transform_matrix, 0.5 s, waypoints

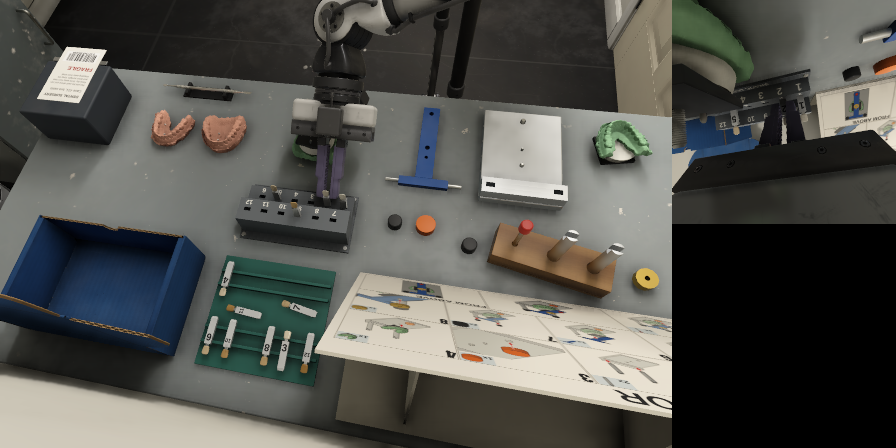R 699 -166 43, 78 -17 -60, 21 98 0, 8. Base. Camera 1018 -112 609, -42 -7 -90, 2 100 -9
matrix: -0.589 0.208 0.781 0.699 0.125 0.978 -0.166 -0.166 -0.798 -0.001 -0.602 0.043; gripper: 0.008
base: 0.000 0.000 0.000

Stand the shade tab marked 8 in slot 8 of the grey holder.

gripper: 0.023
